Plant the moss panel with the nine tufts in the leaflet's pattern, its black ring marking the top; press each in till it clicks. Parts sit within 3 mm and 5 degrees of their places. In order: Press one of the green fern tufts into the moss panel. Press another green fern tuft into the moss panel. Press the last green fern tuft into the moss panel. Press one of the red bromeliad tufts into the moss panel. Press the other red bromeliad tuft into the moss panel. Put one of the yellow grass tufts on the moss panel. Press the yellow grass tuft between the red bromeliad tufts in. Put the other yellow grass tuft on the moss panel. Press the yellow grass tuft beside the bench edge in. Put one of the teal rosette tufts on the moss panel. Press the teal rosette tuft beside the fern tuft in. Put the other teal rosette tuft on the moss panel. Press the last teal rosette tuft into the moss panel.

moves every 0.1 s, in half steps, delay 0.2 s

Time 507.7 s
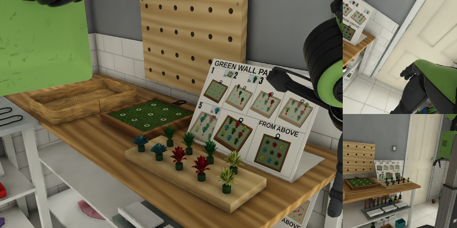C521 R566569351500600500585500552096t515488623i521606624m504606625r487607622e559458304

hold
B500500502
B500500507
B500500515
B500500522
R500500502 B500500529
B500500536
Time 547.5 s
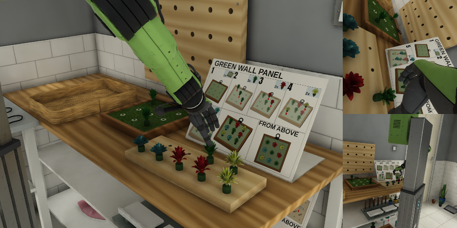C521 R527608482540592501507496600068t515505624i521588625m504588625r487588622e484513411

R500514502500508500500t500506500i500494500m500495500r500495500
R500528502500514500500
R500542502500518498500t500506500i500494500m500495500r500495500
R501552504500520500500t500505500i500494500m500495500r500495500
R499554504500518500500t500505500m500495500r500495500
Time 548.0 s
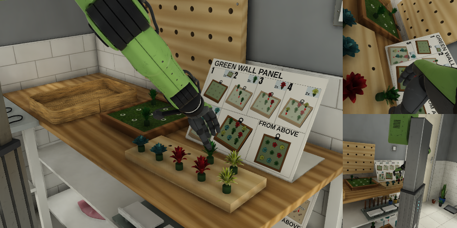C521 R528613482540591497517496599058t515511624i521582625m504584625r487584622e479520413

R500548502500512500500t500504500i500495500m500495500r500495500
R500536502500508500500t500504500i500495500m500495500r500495500
R500524502500506500500t500504500m500495500r500495500
R500512502t500504500i500496500m500495500r500495500
Rt500504500i500496500m500495500r500494500
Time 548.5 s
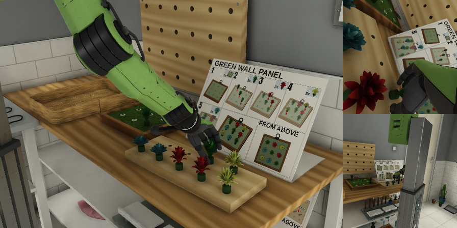C521 R527624483539592493527496596045t515516624i521575625m504577625r487577622e472530419

Rt500504500i500496500m500495500r500494500
Ri500496500m500495500r500494500
Rt500504500i500496500m500495500r500494500
Rt500504500i500496500m500495500r500494500
Rt500504500i500496500m500495500r500494500
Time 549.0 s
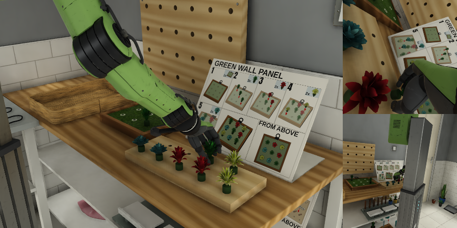C521 R528625483539592493528496596031t515522624i521568625m504568625r487567622e471531420

Rt500504500i500496500m500495500r500494500
Rt500504500i500496500m500495500r500494500
Rt500504500i500496500m500495500r500494500
Rt500504500i500496500m500495500r500494500
Rt500502500i500496500m500495500r500494500
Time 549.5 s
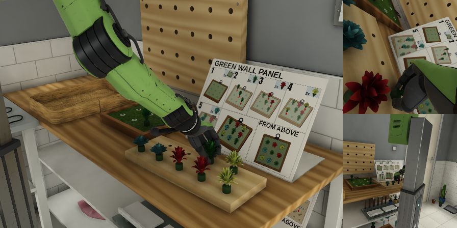C521 R528625483539592493528496596019t515528624i521563625m504561625r487558622e471531420

Rt500503499i500499499m500499499r500500499
Rt501511497i500496498m500498498
Rt501517495i499494498m500497498r500503500
Rt501517495i499492498m501496498r501499499
R500496500t500510497i500494498r501499500
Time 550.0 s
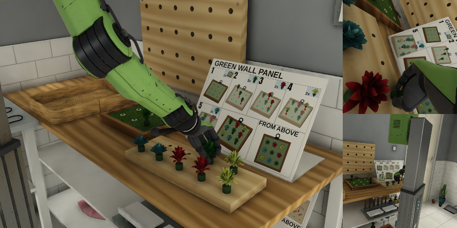C521 R528625483539592493528496596015t516530624i521561625m504559625r487555621e471531420

R500478500500496500500i500493498r500498499
R500456498500490500500
R499440496500482498500i499494498
R499436496501476498500
R498440499502470500500
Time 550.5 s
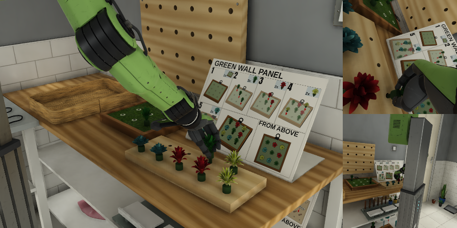C521 R528617483540591495521496598015t516530624i521561625m504559625r487554621e476524415

R498448499502468500500t501512497i500493498
R500454498500468500500t501514496i500492497
R500460498498470500500t500512497i500493498
R498468499499472502500t500510497i499494498m500497499
R498474499499474502500
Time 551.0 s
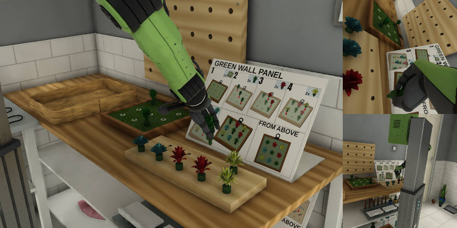C521 R527603483540591507492496600015t516530624i521561625m504559625r487554621e489506411

R500478498498478500500
R501484498498484500500
R501492498500490500500
hold
hold
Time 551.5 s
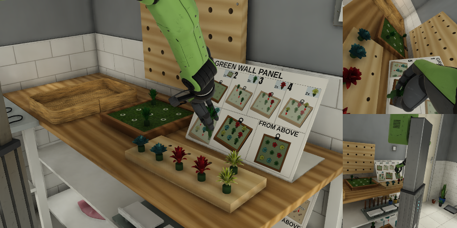C521 R527598482538592514474496597015t515530624i521561625m504559625r487554621e496497413

hold
B500500505
B500500519
R499498502 B500500537
B500500551
R499498504 B500500556
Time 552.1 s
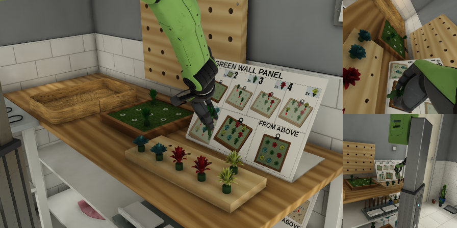C521 R527598487537592515471496595015t515530624i521561625m504559625r487554621e499497419

B500500551
B500500538
B500500519
R499500496
R501502496
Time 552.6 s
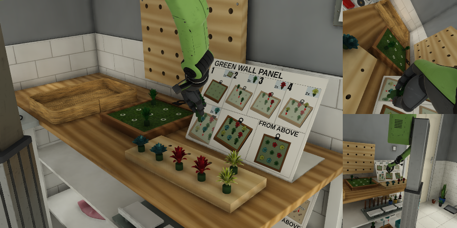C521 R521598511534592521454496589015t515530624i521561625m504559625r487554621e505497438

hold
hold
hold
R493500512500508500500
R487500522500518500500
